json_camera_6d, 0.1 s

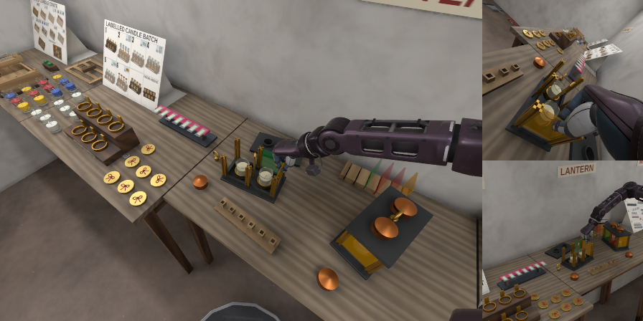R 114 22 613, -1 63 78, -81 -46 36, 0, tips 13 32 105, 14 42 105, 5 38 54, -8 35 48, -18 35 43. Base. Head 4 50. Camera 590, 0 -65 -76
{"arm": {"position": [0.114, 0.022, 0.613], "rotation": [-0.583, 0.625, -0.519, -0.812, -0.460, 0.358], "gripper": 0.000, "thumb": [0.013, 0.032, 0.105], "index": [0.014, 0.042, 0.105], "middle": [0.005, 0.038, 0.054], "ring": [-0.008, 0.035, 0.048], "little": [-0.018, 0.035, 0.043]}, "base": [0.000, 0.000, 0.000], "head": [0.069, 0.869]}

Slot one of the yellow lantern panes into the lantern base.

{"arm": {"position": [0.114, 0.022, 0.613], "rotation": [-0.583, 0.625, -0.519, -0.812, -0.460, 0.358], "gripper": 0.000, "thumb": [0.013, 0.031, 0.105], "index": [0.014, 0.043, 0.105], "middle": [0.005, 0.038, 0.054], "ring": [-0.008, 0.036, 0.048], "little": [-0.018, 0.035, 0.043]}, "base": [0.000, 0.000, 0.000], "head": [0.069, 0.869]}
